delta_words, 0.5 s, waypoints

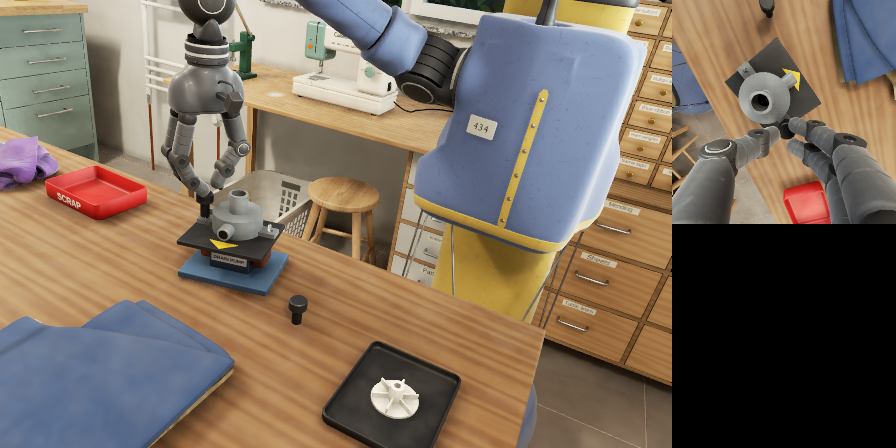R -165 330 740, 0 100 1, -80 1 -60, 9, tips 0 -16 177, 15 15 178, -15 15 178. Camera 1285, 5 46 88, 99 -11 0

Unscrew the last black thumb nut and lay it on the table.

R down 12 away 2 ccw 20 open 1t500500500i500500500m500500500
